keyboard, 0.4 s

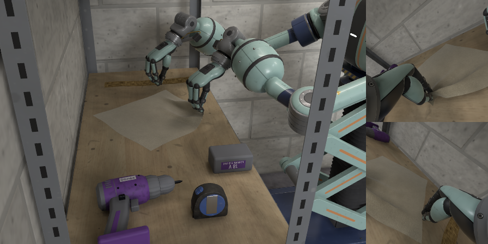R -82 483 1205, -5 100 -4, -86 -7 -51, 0, tips 14 42 125, 22 52 126, 4 51 125, -12 51 122. L 43 484 1013, -6 100 -1, 85 6 52, 0, tips 16 -36 125, 21 -49 125, 4 -46 125, -12 -47 122. Camera 534, 0 47 88, 100 0 0

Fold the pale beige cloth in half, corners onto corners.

R> d2 f2 s2 q1 z33 thumb 0 -27 1 index 0 24 1 middle 0 22 1 ring 0 22 0
